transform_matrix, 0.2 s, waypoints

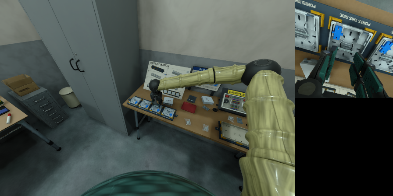R 749 -100 853, 27 -15 -95, 47 88 -1, 39. Base. Camera 135 -2 1435, 76 -2 -65, -2 -100 0
matrix: -0.842 0.468 0.268 0.749 0.444 0.884 -0.147 -0.100 -0.305 -0.005 -0.952 0.853; gripper: 0.039
base: 0.000 0.000 0.000

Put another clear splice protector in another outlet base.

matrix: -0.846 0.460 0.268 0.747 0.436 0.888 -0.145 -0.102 -0.305 -0.005 -0.952 0.839; gripper: 0.033
base: 0.000 0.000 -0.001
